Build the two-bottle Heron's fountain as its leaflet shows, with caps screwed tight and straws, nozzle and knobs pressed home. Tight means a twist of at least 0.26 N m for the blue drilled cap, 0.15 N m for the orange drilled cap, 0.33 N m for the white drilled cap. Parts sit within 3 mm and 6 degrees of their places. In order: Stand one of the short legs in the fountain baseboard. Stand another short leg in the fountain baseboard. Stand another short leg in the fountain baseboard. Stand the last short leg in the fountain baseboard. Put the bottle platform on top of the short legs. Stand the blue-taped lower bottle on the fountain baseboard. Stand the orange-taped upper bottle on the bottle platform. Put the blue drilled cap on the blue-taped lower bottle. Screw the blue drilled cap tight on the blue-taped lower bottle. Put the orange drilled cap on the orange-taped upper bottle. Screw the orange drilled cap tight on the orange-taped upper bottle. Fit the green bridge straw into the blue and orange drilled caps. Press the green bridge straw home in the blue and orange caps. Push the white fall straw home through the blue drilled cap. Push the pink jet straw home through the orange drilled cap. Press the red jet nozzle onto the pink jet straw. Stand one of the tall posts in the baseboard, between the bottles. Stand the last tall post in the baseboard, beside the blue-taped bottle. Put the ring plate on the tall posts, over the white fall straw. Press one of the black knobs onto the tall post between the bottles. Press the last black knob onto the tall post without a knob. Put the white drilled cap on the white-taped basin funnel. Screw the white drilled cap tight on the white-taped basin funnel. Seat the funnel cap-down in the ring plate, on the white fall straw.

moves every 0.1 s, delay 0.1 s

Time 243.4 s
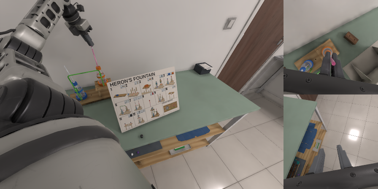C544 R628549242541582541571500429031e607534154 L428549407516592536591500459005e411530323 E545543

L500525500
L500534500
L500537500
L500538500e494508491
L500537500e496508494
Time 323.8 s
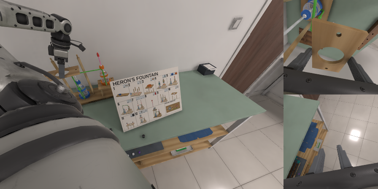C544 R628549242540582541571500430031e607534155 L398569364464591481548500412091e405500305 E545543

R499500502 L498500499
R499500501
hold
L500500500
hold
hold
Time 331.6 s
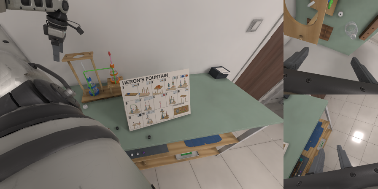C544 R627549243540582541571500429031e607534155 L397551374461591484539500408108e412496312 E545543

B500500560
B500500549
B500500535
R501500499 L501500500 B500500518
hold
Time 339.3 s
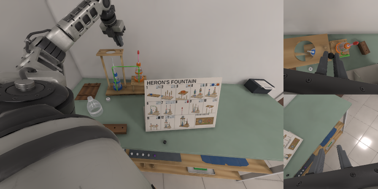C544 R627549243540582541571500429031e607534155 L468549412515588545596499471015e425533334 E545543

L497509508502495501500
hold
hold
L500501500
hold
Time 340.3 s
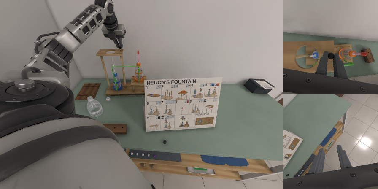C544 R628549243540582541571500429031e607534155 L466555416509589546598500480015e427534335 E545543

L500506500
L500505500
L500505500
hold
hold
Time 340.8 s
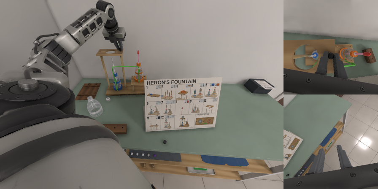C544 R627549243540582541571500429031e607534155 L466558416509588546598500480015e426535334 E545543

hold
L500505500
L500509500
L500510500
L500513500
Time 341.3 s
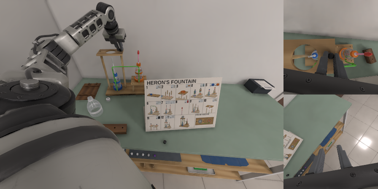C544 R627549243540582541571500429031e607534155 L466559417510588547598500480015e425535334 E545543

hold
hold
L500507501
L500503501e503498503
L500499502
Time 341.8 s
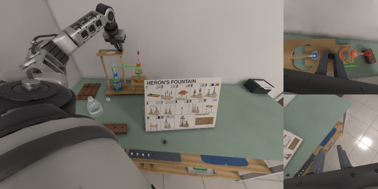C543 R627549243540582541571500429031e607534155 L466559416510588547598500480015e424535334 E545543

L500497501
L501496500
hold
L500499500
hold
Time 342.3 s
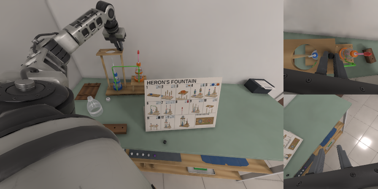C544 R628549243540582541571500429031e607534155 L467558416509588546598500480015e425534334 E545543

hold
L500502500
L500505500
hold
hold
L500502500
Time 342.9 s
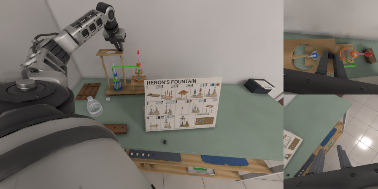C544 R628549243540582541571500429031e607534155 L467559417510588546598500480015e425534334 E545543

hold
L500502500499500500517
hold
hold
hold
hold
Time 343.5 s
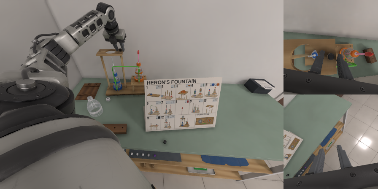C544 R628549243540582541571500429031e607534155 L467559416510589545598500480032e425534334 E545543

hold
hold
L500489491500503500506
L500481480500507500500
L504487466501512500500
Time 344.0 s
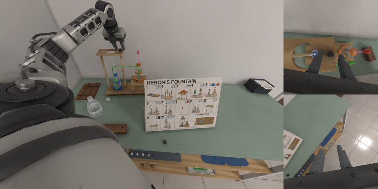C544 R627549243540582541571500429031e607534155 L467556414511589545597500476038e424534333 E545543

L509500455500516500500
L513510450499518500500
L515515449499518499500
L516517450499517499500
L517518451499516500500
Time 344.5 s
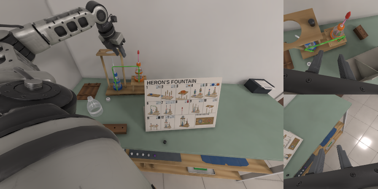C544 R628549243540582541571500429031e607534155 L473558389524588540586500449038e409526321 E545543

L518520452500516500500
L518522453500517499500
L519523454499517499500e492496487
L520524455499516500500e495501493
L521525457500516500500e497499496
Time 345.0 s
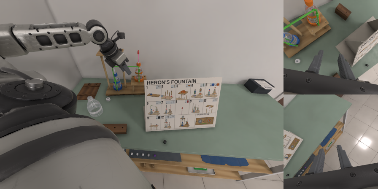C544 R628549243540582541571500429031e607534155 L483570363535588531566500425038e402520310 E545543

L521527458500517499500
L522528458499517500500
L523528460499517500500
L523529461500516500500
L523530462500516500500
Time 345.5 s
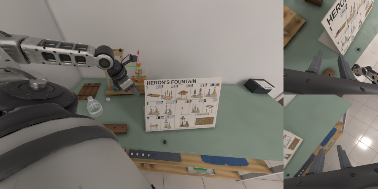C544 R627549243540582541571500429031e607534155 L495585341543588519539500408038e403521312 E545543

L525532464500517499500
L526533466500517499500
L525534468500517500500
L526535469500516500500
L527536472500516500500
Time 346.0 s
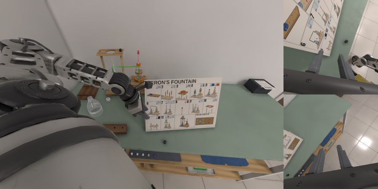C544 R627549243540582541571500429031e607534155 L509604322548588504508500400038e413532325 E545543

L527536474500517500500
L527538477500518500500e534534515
L526538480500518500500
L523534485500515500500
L517528490500511500500
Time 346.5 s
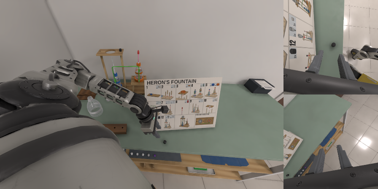C544 R627549243540582541571500429031e607534155 L524624309546588489476500403038e431551334 E545543

L509516495500506500500
L502505499500502500500
L500500500
hold
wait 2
L506511498
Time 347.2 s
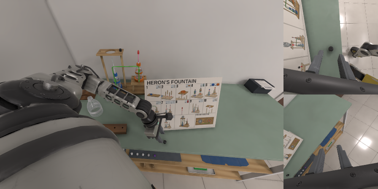C544 R627549243540582541571500429031e607534155 L527630307545588485468500405038e438557335 E545543

L511522496500500501500
L512524496
L510519497
L505510498
hold
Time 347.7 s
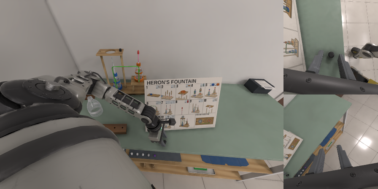C544 R627549243540582541571500429031e607534155 L532639305544588485468500405038e444564334 E545543

L500500500
hold
L500500500500500500462
hold
hold
hold
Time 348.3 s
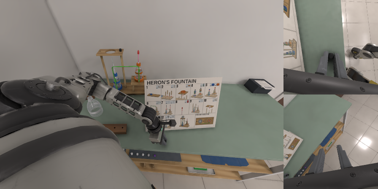C544 R628549243540582541571500429031e607534155 L532640305545588485468500405015e445564334 E545543

L500498500
L499489502500498500500
L498477504500494500500
L493468510500489500500
L487461517500484500500
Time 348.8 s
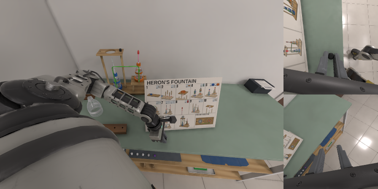C544 R628549243540582541571500429031e607534155 L531633306545588488474500403015e443562334 E545543

L482458522500483500500
L480458525500483500500
L479459526500483500500
L478459527500483500500
L477460528500484500500
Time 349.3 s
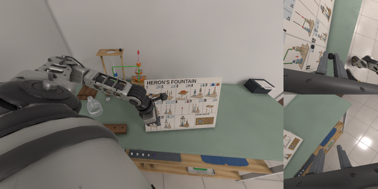C544 R628549243540582541571500429031e607534155 L521610319547588503507500400015e428548334 E545543

L477461528500484500500
L476462529500483500500
L475463530500483500500
L474464531500484500500
L473464531500484500500
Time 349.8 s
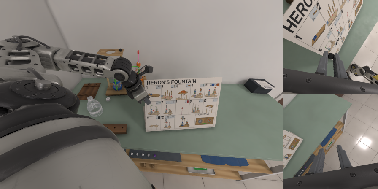C544 R628549243540582541571500429031e607534155 L507588335544588518538500407015e413531325 E545543

L473465532500483500500
L472467533500483501500e486492483
L471469534500483501500
L470470534501482500500
L469471535501482500500
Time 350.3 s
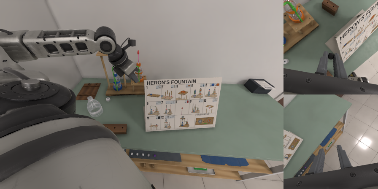C544 R627549243540582541571500429031e607534155 L492570353536588531565500424015e404523315 E545543

L469471535500482500500
L468473536500482500500
L468475537501482500500
L467477537501482501500
L466480537500482501500
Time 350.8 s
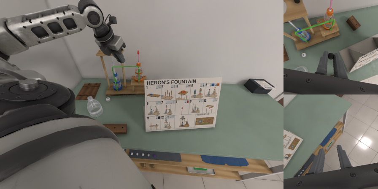C544 R627549243540582541571500429031e607534155 L474555373524588542587500451015e402522311 E545543

L465482538500482500500
L464484539501482500500
L464487539501481501500
L463490540501480501500
L463495540500480500500
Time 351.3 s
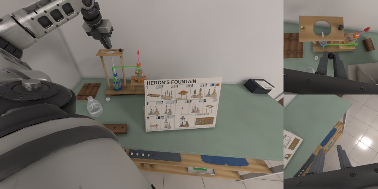C544 R628549243540582541571500429031e607534155 L454546394508588547599500484015e405523316 E545543

L463499540501480500500
L464505538501479501500
L468511534501479501500
L478516523501483501500
L488517512501488501500
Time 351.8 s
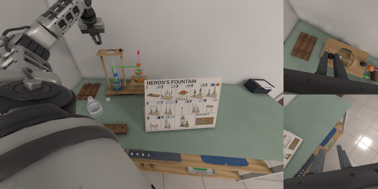C544 R627549243540582541571500429031e607534155 L435548413490588546598499522015e415529326 E545543

L495511505501494501500
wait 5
L501500500
hold
L501500500
hold
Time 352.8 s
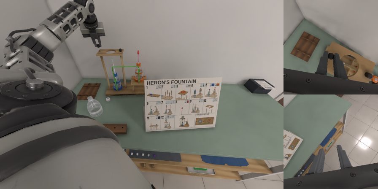C544 R628549243540582541571500429031e607534155 L433552415486588546596500529015e416530328 E545543

hold
L500506500
L500512500499500499500
L499512500
L499508500
L500506500
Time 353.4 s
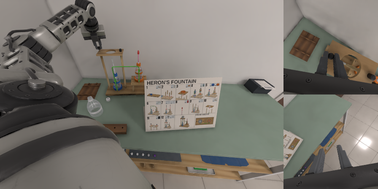C544 R627549243540582541571500429031e607534155 L433556415486588545596500529015e415530327 E545543

L500505500
hold
hold
hold
L500505500
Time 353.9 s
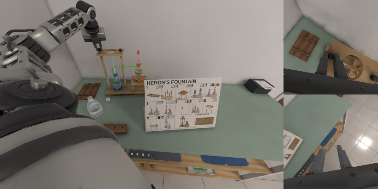C544 R628549243540582541571500429031e607534155 L433558415486588545596500529015e415530326 E545543

L500509500
L500510500
L501512500
hold
L500511501
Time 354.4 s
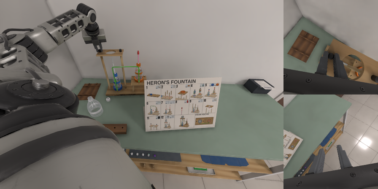C543 R627550243540582541571500429031e607534155 L433559415486587547596499529015e413529326 E545543

L500507501
L500502501
L500499502
L500496501
hold
